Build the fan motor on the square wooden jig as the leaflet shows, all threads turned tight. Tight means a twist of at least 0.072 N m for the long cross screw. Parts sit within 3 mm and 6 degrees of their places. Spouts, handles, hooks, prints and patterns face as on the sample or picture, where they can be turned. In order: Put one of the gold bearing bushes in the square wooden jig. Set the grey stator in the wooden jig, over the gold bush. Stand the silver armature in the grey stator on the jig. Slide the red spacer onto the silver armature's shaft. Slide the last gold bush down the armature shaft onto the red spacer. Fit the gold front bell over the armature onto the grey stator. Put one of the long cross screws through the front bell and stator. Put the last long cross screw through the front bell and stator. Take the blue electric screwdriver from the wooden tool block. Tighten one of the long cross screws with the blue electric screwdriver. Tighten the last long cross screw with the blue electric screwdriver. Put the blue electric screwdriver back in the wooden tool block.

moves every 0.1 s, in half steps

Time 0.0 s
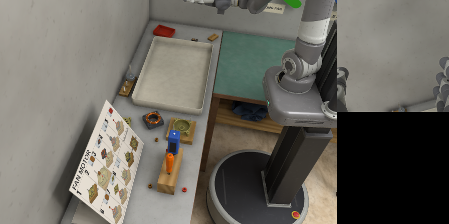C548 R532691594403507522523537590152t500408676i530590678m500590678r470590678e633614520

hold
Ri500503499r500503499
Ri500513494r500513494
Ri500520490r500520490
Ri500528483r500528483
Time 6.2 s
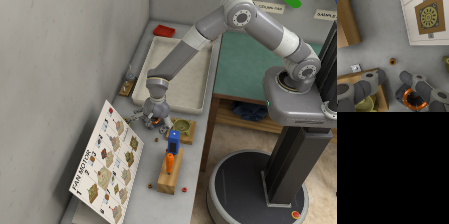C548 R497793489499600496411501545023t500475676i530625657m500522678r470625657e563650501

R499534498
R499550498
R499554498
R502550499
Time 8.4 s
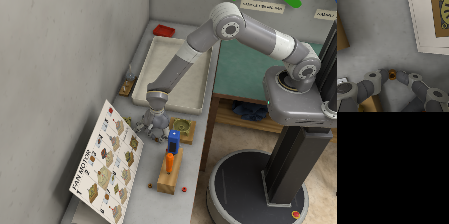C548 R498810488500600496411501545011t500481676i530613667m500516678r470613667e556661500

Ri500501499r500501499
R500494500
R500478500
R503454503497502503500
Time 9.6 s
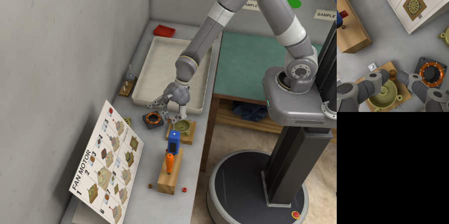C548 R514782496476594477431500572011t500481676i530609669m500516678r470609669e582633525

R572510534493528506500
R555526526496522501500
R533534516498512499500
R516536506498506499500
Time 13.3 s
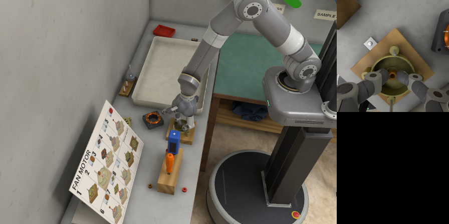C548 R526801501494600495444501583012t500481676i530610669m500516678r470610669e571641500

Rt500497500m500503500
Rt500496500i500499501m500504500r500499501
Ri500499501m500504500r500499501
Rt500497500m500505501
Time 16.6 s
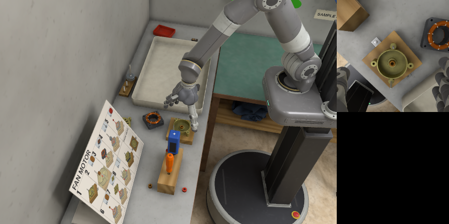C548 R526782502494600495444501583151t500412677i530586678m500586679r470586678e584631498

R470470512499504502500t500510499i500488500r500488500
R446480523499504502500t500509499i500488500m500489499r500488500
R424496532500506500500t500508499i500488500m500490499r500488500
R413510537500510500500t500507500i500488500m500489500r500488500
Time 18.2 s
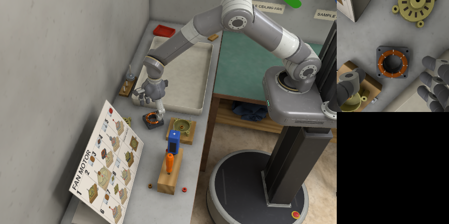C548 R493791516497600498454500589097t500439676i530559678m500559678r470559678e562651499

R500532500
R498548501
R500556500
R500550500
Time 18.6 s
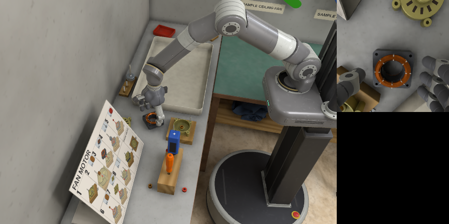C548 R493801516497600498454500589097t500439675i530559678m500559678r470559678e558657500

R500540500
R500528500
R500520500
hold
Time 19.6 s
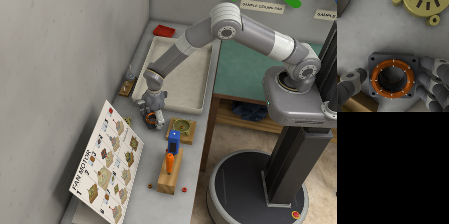C548 R493807516497600498454500589090t500442675i530556678m500556678r470556678e555662500

Ri500495500m500495500r500495500
Ri500495500m500495500r500495500
Rt500502500i500495500m500495500r500495500
Rt500505500i500495500m500495500r500495500
Rt500505500i500495500m500495500r500495500
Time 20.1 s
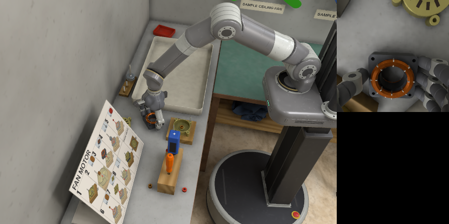C548 R492807516497600498454500589081t500445675i530550678m500550678r470550678e555662500

Rt500505500i500499500m500499500r500499500
Rt500505500i500497500m500497500r500497500
Rt500517498i500491499m500491499r500491499
Rt500529495i500485498m500485498r500485498
Rt500531494i500483498m500483498r500483498
Rt500532494i500481498m500481498r500481498
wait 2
R502484499
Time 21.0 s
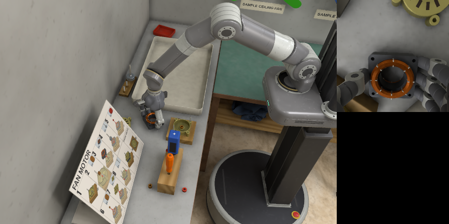C548 R493807516497600498454500589076t500449675i530548678m500548678r470548678e555662500

R502464499500502500500
R505436496500508500500
R516414489500516500500
R529408484500526500500
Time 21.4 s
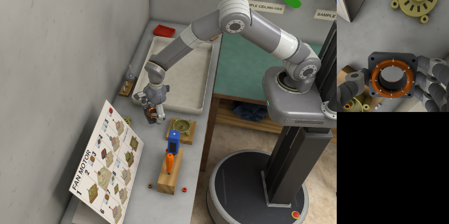C548 R495793514497600499462500593076t500449676i530548678m500548678r470548678e561654498

R540414478500532500500
R551430475500534500500
R559444473499536498500
R567462473499536498500
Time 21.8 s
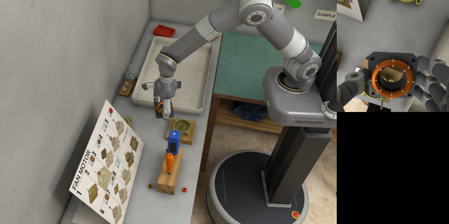C548 R507780509496600499489500599076t500449676i530548678m500548678r470548678e574641491

R573476473501536498500
R575492473502534499500
R570504474500532500500
R557518480500526500500
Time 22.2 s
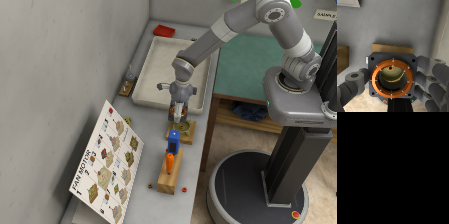C548 R523780503496600501515500599076t500449676i530548678m500548678r470548678e584634485

R540528487500516500500
R521530492499508498500
R507522496
R500508500
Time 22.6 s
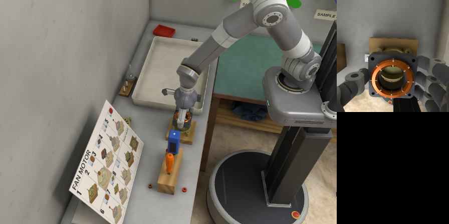C548 R526787501497600501520500598076t500449676i530548678m500548678r470548678e582636483

hold
hold
R502496499
hold
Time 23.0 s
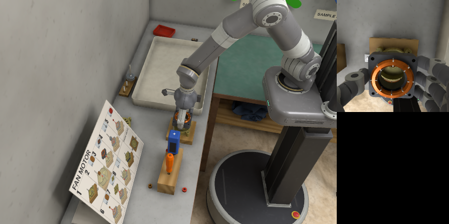C548 R526787501497600501520500598076t500449676i530548678m500548678r470548678e582636483

R502500501
R501504502
R501506502
R500506500
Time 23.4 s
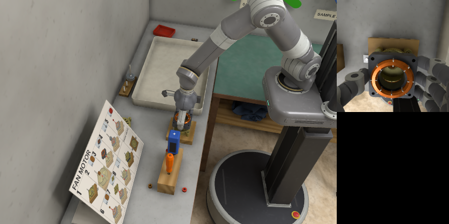C548 R526789502497600501520500598076t500449676i530548678m500548678r470548678e581637483

R500506500
R500508500
R502514499
R502518499
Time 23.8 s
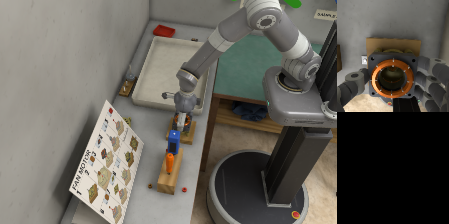C548 R527793501497600501520500598076t500449676i530548678m500548678r470548678e578639484

R500516500
R500512500
R502504499
hold
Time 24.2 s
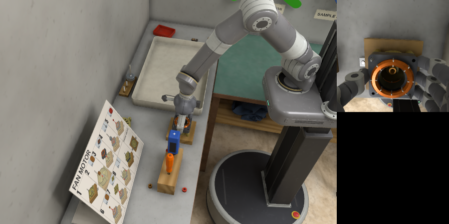C548 R526796501497600501520500598076t500449676i530548678m500548678r470548678e576641484

hold
R500500500t500525496i500487498m500487498r500487498
Rt500508500i500495500m500495500r500495500
Rt500499500i500501500m500501500r500501500
Rt500498500i500502500m500502500r500502500
Rt500497500i500503500m500503500r500503500
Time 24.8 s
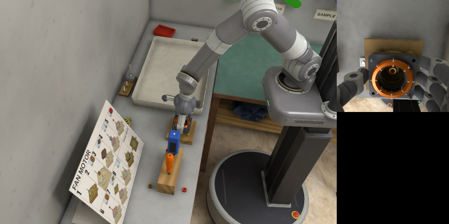C548 R526796501497600501520500598080t500446676i530550678m500550678r470550678e576641484

Rt500496500i500504500m500504500r500504500
Rt500488500i500512500m500512500r500512500
Rt500486500i500514500m500514500r500514500
Rt500489500
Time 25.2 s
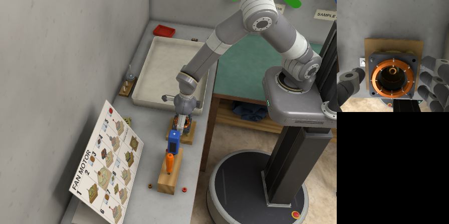C548 R526796501497600501520500598103t500436676i530562679m500562679r470562679e576641484

hold
Rt500498500
hold
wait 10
R500496500
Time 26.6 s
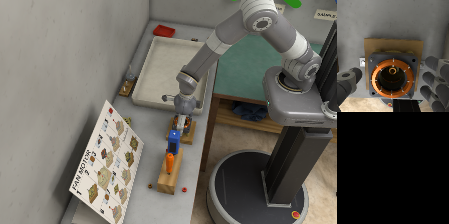C548 R526796501497600501520500598109t500433676i530565679m500565678r470565678e576641484

R500482500
R500466500
R502456499
R502454499
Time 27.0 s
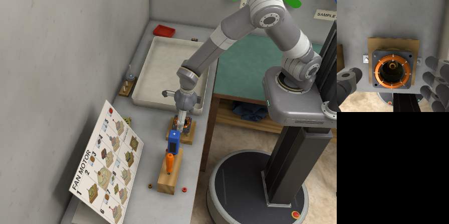C548 R527788501496600501520500598109t500433676i530565679m500565678r470565678e580638484

R500464500
R498476501
R498488501
R500496500
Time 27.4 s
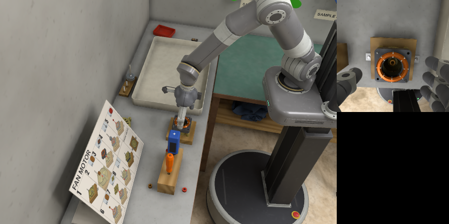C548 R526783501497600501520500598109t500433676i530565679m500565678r470565678e584635484

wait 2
Ri500501500
Rt500496501i500510499m500504500r500510499
Rt500491502i500524497m500512501r500524497
Rt500482502i500544489m500520501r500544489
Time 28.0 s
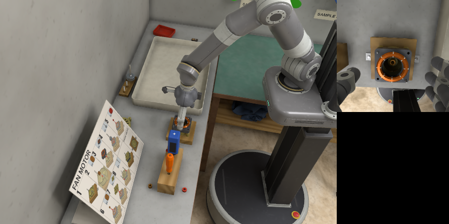C548 R526784501497600501520500598123t500427677i530581677m500573679r470581677e585635483

Rt500479499i500545483m500521499r500545483
Ri500530485r500530485
Ri500515490r500515490
Rt500496499i500509493r500509493
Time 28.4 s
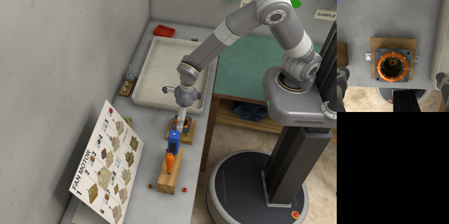C548 R526784501497600501520500598152t500409676i530621660m500590678r470621660e585635483

hold
R500498500t500504500m500496500
R499484502t500512500m500488500
R496470507501500504500t500512500m500488500
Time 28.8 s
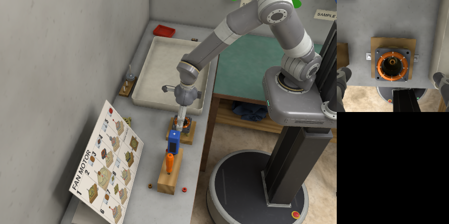C548 R526781502496600501520500598143t500415677i530624657m500582679r470624658e585634484

R489464520503500510500t500510499m500489499
R480466533504500515500t500508500m500489500
R472476541505502519500t500507500m500488500
R470486548505502519500t500506500m500488500
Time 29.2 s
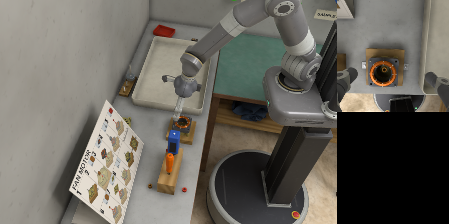C548 R521775510484599504521499598119t500425676i530624657m500568678r470624658e591630487

R467490551505500517500t500507500m500488500
R467494553505500517500t500507499m500488500
R467496551504500515500t500508499m500488500
R466496549504502515500t500508499m500488500
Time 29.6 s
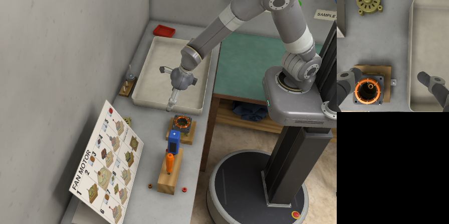C548 R513773521472596508521498598097t500433676i530624657m500553678r470624658e589629494

R466498549504502513500t500509500m500488495
R467498551505500511500t500509500m500488489
R465498551505500509500t500510500m500487483
R467498551503502510500t500510500m500489487
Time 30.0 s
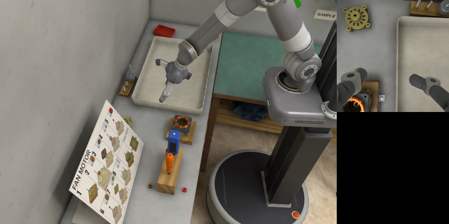C548 R505773533465593511522497598070t500443676i530624657m500536664r470624658e585630501

R467500551503500510500t500510500m500489493
R465498551502500508500t500512493m500490498
R467498551502500506500t500512488m500494499
R467500551504500505500t500512484m500494499
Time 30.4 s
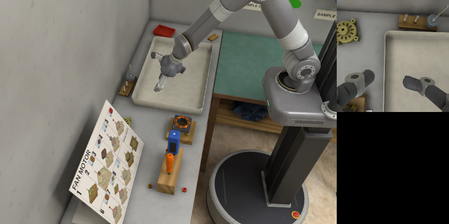C548 R498773544460591513522496597045t500458668i530624657m500526660r470624658e582632511

R465500551504502505500t500512487m500496500
R464498550502502506500t500509492
R466500549502500506500t500507497
R467500551t500505500
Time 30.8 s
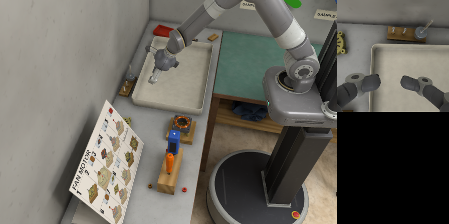C548 R490773556457589515523495597030t500469657i530624657m500523660r470624658e578635518

R465500551503500503500t500505501
R464500550503502503500t500503501m500499500
R465500551t500504499i500499501m500495498r500499501
R465500551503500503500t500501500i500500499m500499499r500501499
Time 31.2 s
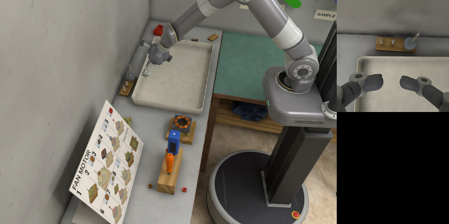C548 R482773568456588516524494597024t500473657i530624658m500520659r470624658e573640523

R465502551t500503499i500498501m500496498r500499501
R464504550t500502501i500502498m500503501r500501499
R464506550502502501500i500503497
R464510548i500503497
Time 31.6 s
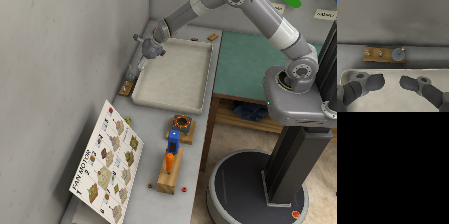C548 R474775579456588518524493597023t500475658i530621661m500522660r470623659e568646528

R464516543i500505496r500502498
R468522540
R475522528i500505496
R484520517i500504496
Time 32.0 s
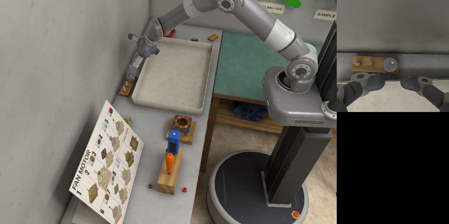C548 R467779586456588518524493597024t500475658i530623658m500522660r470623659e562655532

R493510506503500503500i500502498
hold
hold
hold
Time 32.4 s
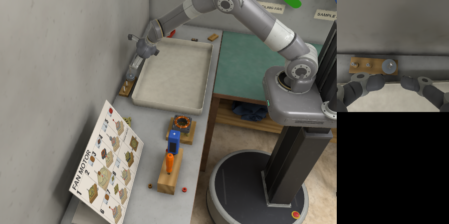C548 R467780587454587519524492597024t500475658i530625657m500522660r470623659e562656533

R488520503
R479538506
R474554505
R474560505
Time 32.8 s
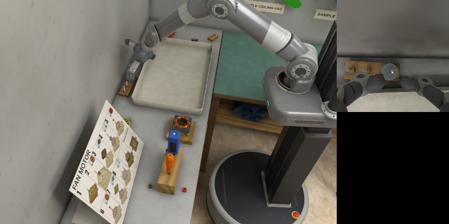C548 R462789588455587519524492597024t500475658i530625657m500522660r470623659e558663535

R481558505
R485550506
R490536503
R494524502
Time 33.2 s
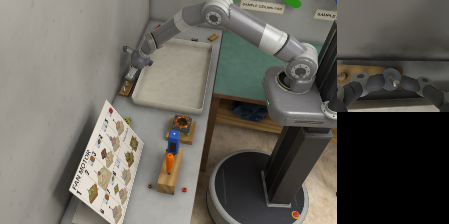C548 R459799589455587519524492597024t500475658i530625657m500522660r470623659e553672537

R498510501
hold
hold
R499500498
